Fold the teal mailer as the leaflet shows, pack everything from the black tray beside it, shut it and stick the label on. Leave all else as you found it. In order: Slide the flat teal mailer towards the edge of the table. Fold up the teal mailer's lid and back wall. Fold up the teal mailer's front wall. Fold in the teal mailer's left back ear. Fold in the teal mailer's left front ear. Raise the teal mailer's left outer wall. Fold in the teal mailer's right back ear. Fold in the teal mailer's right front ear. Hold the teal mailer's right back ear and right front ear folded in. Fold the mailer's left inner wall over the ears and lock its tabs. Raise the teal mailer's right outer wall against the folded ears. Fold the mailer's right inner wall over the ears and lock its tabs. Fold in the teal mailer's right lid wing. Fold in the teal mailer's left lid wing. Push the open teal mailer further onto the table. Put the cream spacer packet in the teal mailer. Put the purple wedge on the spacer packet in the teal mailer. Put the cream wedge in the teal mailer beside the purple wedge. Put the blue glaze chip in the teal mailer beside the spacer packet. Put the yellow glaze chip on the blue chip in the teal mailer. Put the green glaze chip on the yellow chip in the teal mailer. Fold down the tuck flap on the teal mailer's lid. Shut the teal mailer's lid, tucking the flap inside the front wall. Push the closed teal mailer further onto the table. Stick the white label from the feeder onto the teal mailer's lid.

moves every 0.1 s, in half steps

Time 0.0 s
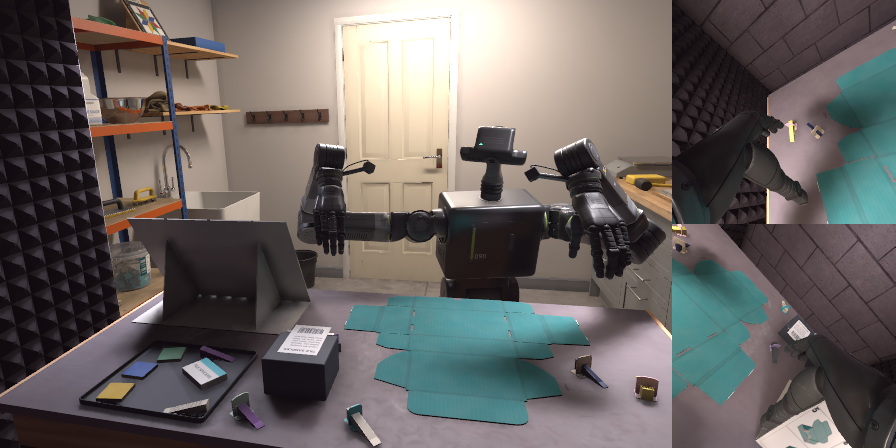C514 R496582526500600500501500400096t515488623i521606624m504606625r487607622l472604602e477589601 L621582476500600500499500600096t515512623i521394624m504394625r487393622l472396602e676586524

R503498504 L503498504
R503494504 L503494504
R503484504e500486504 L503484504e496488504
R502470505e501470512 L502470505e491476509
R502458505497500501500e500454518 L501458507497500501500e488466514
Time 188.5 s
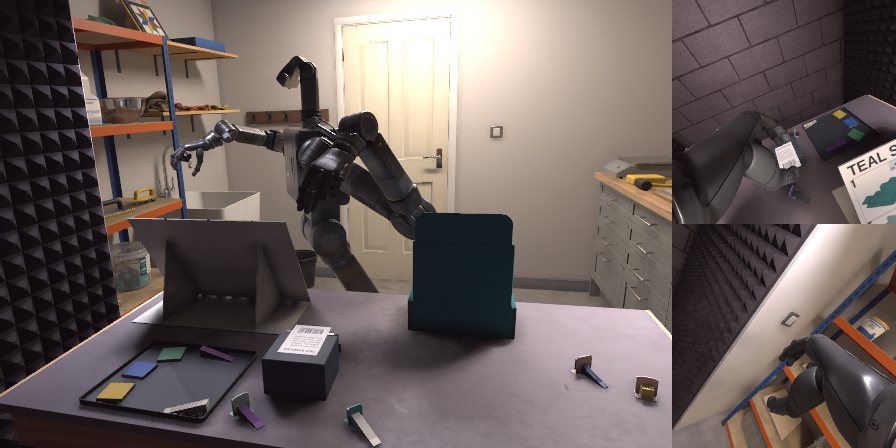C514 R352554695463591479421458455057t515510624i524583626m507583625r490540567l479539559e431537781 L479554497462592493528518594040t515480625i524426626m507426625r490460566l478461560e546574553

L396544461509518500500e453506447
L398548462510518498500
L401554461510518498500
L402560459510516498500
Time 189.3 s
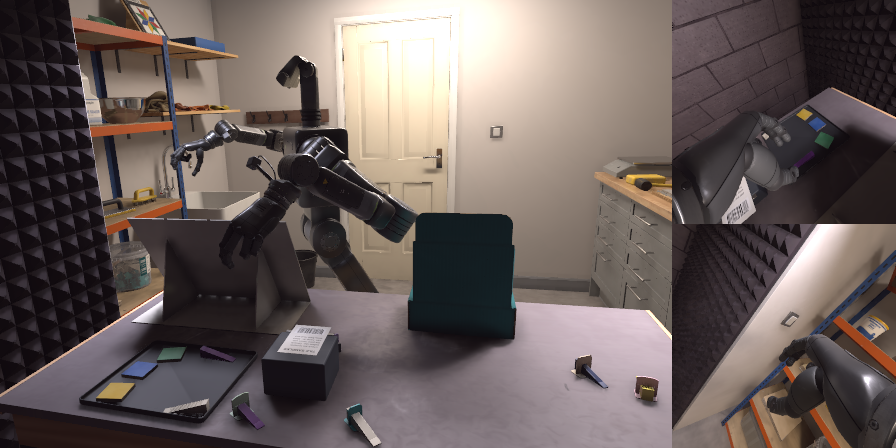C514 R352554695463591479421458455057t515510624i524583626m507583625r490540567l479539559e431536781 L442578483465592517550503586040t515480625i524426626m507426625r490460566l478461560e531570535

L422586468510516498500e468478466
L430592469510514498500e465480467
L441598475509514500500e466486474
L452602480509512500500
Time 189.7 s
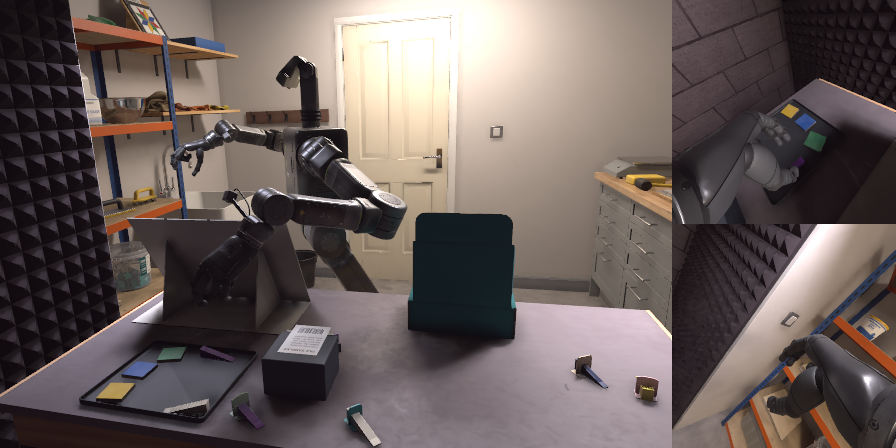C514 R352554695463591479422458455057t515510624i524583626m507583625r490540567l479539559e431536781 L429596478469591527559496581040t515481625i524426626m507426625r490460566l478461560e524566528

L467590486506508501500
L482572491504504502500
L493546496
L498530499
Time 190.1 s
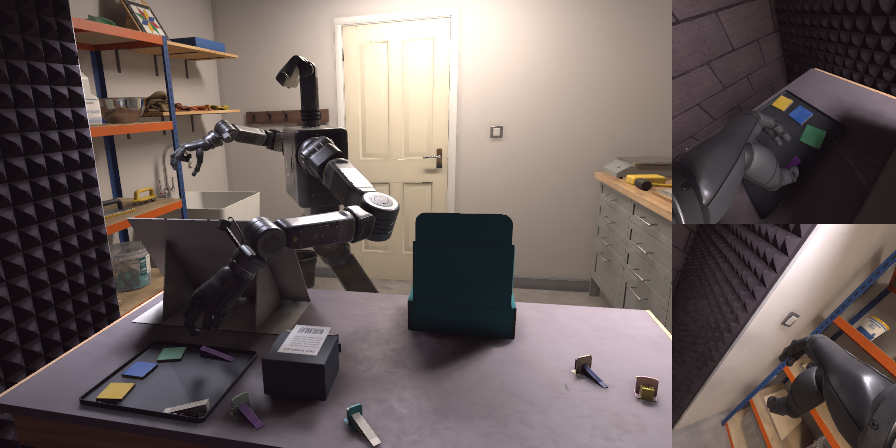C514 R352554695463591479421458455057t515510624i524583626m507583625r490540567l479539559e431536781 L426609477470590530562495578040t515480625i524426626m507426625r490460566l478461560e520567526

L499512502
L499504502500500500500
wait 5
L499498502
hold
hold
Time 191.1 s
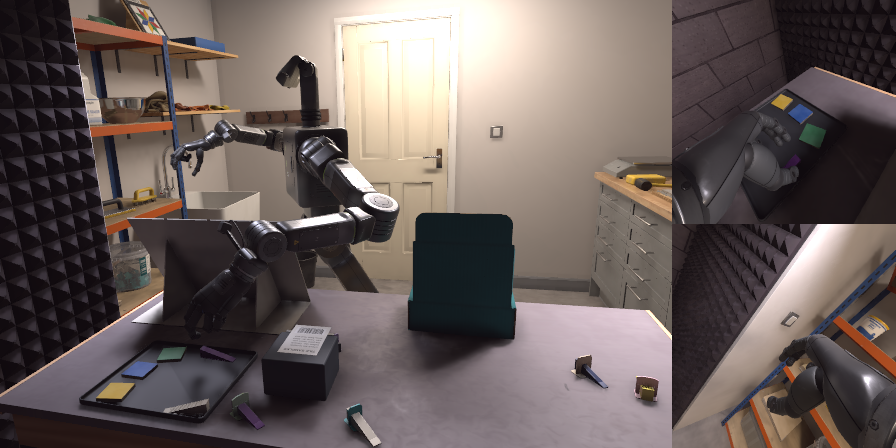C514 R352554695463591479421458455057t515510624i524583626m507583625r490540567l479539559e431536781 L426610477469590530562495578040t515481625i524426626m507426625r490460566l478461560e520567527

hold
L496526498t500497500i500502500m500501500
L495552497t500491499i500505499m500504499r500500498l500500498e493502496
L495560497t500497500i500503500m500501500r500500499l500500499e492508498
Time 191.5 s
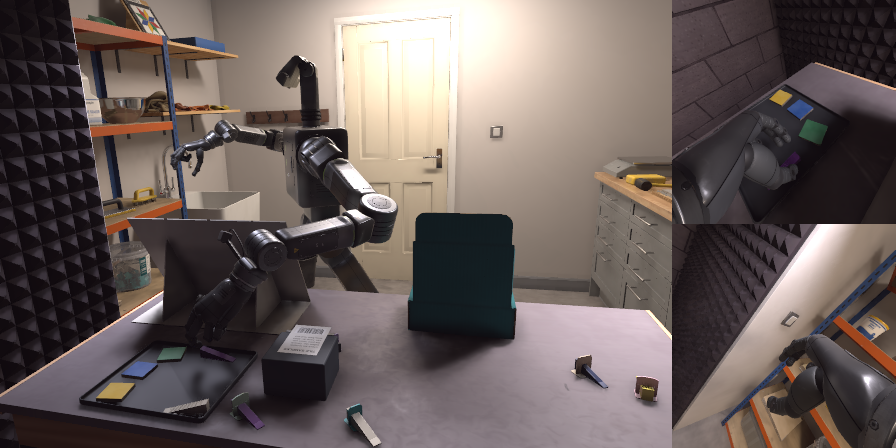C514 R352554695463591479421458455057t515510624i524583626m507583625r490540567l479539559e431536781 L425617477470590530562494578032t515476624i524429625m507428625r490460566l478461559e519568526

L496548498t500501500i500499500m500501500
L496538498i500498500r500500501l501500501
L498532499
L497518501
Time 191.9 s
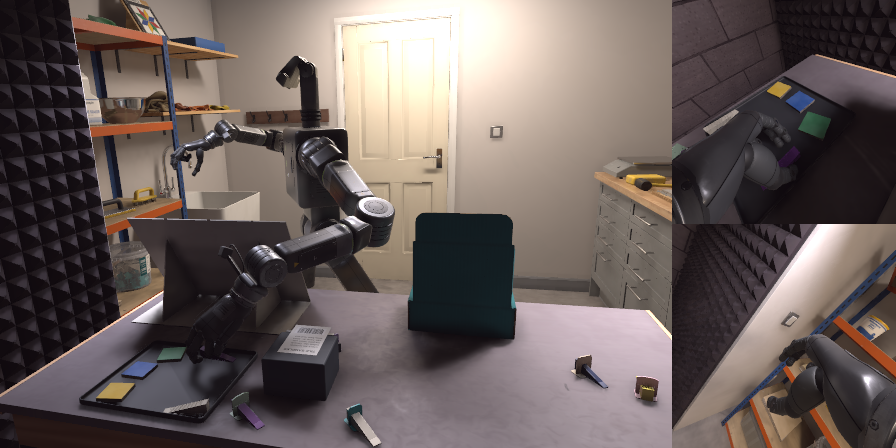C514 R352554695463591479421458455057t515510624i524583626m507583625r490540567l479539559e431536781 L425624476469590530562495578036t515478624i524428625m507428625r490460566l479461560e517570527

L499508502
hold
hold
Lt500495500i500505500m500504501
hold
